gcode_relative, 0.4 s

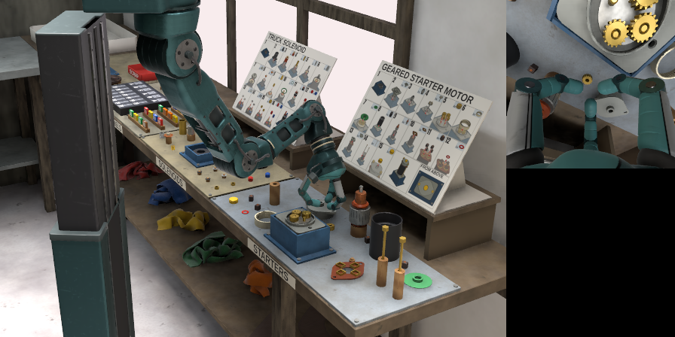R 419 283 77, 1 1 -100, -61 79 0, 24, tips 0 -20 137, 17 10 136, -18 10 137. Base. Camera 340 -1473 951, -6 91 -40, 100 6 0

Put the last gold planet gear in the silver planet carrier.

G91 G1 X12.7 Y15.4 Z-22.2 A-0.5 B0.4 C-14.1 S24.2
